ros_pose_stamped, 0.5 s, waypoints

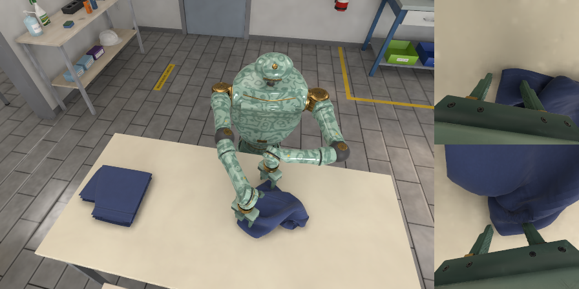R 688 -75 26, 0 0 -100, 52 85 0, 60. L 473 29 23, 0 1 -100, 69 72 1, 60. Base. Camera 1198 -98 1106, -65 -11 -75, -13 99 -3
right_pose: {position: {x: 0.6878, y: -0.0747, z: 0.0262}, orientation: {x: 0.273, y: 0.962, z: -0.001, w: 0.001}}
right_gripper: {position: 0.0602}
left_pose: {position: {x: 0.4728, y: 0.0286, z: 0.0232}, orientation: {x: -0.372, y: -0.928, z: -0.004, w: 0.001}}
left_gripper: {position: 0.0600}
base: {forward: 0.0000, left: 0.0000, turn_left: 0.000}

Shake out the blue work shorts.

right_pose: {position: {x: 0.6874, y: -0.0743, z: 0.0191}, orientation: {x: 0.273, y: 0.962, z: -0.001, w: 0.001}}
left_pose: {position: {x: 0.4729, y: 0.0286, z: 0.0174}, orientation: {x: -0.372, y: -0.928, z: -0.004, w: 0.001}}
